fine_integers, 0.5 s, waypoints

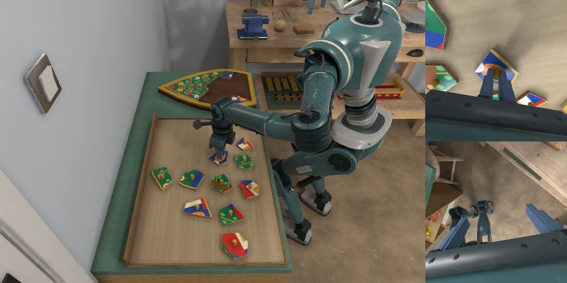R 356 -323 290, 0 0 -100, 0 -100 0, 110. L 206 509 33, 0 1 -100, 36 -93 0, 11. Base. Camera -256 1040 801, 49 -51 -71, -73 -69 0
35584,-32308,28989,-31415,12,-7,11000,20581,50857,3298,-30825,-5794,-20,1108,0,0,0

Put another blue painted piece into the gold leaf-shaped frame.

35590,-32298,28994,-31415,13,-5,11000,22945,47168,8678,-30883,-5460,-64,18,-10,5,2
